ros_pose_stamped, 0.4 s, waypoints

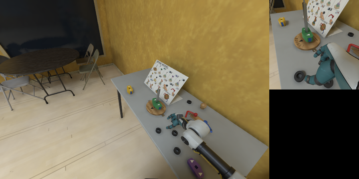R 430 -352 97, 30 48 -82, 85 -53 0, 41, tips 15 8 125, 15 85 126, 6 44 74, -10 40 66, -22 39 60. Base. Camera 81 -26 722, 76 -19 -62, -24 -97 0
pose: {position: {x: 0.4302, y: -0.3520, z: 0.0975}, orientation: {x: -0.835, y: -0.464, z: -0.259, w: 0.143}}
gripper: {position: 0.0411}
thumb: {thumb_x: 0.0154, thumb_y: 0.0084, thumb_z: 0.1248}
index: {index_x: 0.0151, index_y: 0.0854, index_z: 0.1259}
middle: {middle_x: 0.0062, middle_y: 0.0436, middle_z: 0.0742}
ring: {ring_x: -0.0100, ring_y: 0.0402, ring_z: 0.0664}
little: {little_x: -0.0215, little_y: 0.0392, little_z: 0.0597}
base: {forward: 0.0000, left: 0.0000, turn_left: 0.000}

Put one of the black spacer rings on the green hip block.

pose: {position: {x: 0.4143, y: -0.3431, z: 0.0842}, orientation: {x: -0.804, y: -0.512, z: -0.255, w: 0.162}}
gripper: {position: 0.0414}
thumb: {thumb_x: 0.0154, thumb_y: 0.0081, thumb_z: 0.1248}
index: {index_x: 0.0151, index_y: 0.0856, index_z: 0.1259}
middle: {middle_x: 0.0062, middle_y: 0.0436, middle_z: 0.0743}
ring: {ring_x: -0.0102, ring_y: 0.0401, ring_z: 0.0657}
little: {little_x: -0.0209, little_y: 0.0389, little_z: 0.0589}
base: {forward: -0.0001, left: 0.0000, turn_left: 0.000}
